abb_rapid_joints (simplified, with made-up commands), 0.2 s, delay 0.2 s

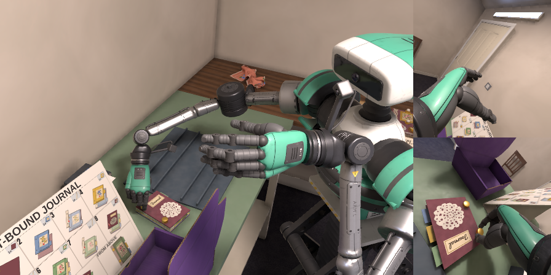R joints 75 43 -86 54 122 -63 -81, 577 -266 48, 0 0 -100, 23 97 0, 7, tips 15 30 124, 16 60 126, 7 44 66, -10 42 58, -21 41 53. L joints 59 30 -7 131 24 -84 99, 500 179 610, 73 -67 -11, -68 -70 -22, 96, tips 15 12 123, 21 -106 124, 4 -106 125, -13 -107 122, -28 -104 102. Torso joints 292. Base. Camera 708 705 979, -27 -79 -56, -96 28 6
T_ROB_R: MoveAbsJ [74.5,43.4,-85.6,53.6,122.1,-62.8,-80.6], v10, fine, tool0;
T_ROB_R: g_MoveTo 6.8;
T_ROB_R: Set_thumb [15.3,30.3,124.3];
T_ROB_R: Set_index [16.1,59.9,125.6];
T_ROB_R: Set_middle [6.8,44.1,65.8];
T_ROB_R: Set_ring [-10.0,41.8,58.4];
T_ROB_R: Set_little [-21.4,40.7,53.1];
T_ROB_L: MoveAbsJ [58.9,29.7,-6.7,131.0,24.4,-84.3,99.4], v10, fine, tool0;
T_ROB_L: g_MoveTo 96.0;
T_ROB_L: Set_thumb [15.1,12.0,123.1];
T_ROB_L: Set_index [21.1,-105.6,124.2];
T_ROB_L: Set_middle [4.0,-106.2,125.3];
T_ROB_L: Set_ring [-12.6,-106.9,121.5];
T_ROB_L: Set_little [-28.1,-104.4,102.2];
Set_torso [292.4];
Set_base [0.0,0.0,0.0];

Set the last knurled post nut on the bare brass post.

T_ROB_R: MoveAbsJ [74.2,43.1,-85.5,53.2,122.1,-62.6,-80.9], v10, fine, tool0;
T_ROB_R: g_MoveTo 0.0;
T_ROB_R: Set_thumb [15.6,35.7,123.2];
T_ROB_R: Set_index [16.7,55.1,124.2];
T_ROB_R: Set_middle [6.8,44.1,66.0];
T_ROB_R: Set_ring [-10.1,41.8,58.3];
T_ROB_R: Set_little [-20.9,40.7,53.2];
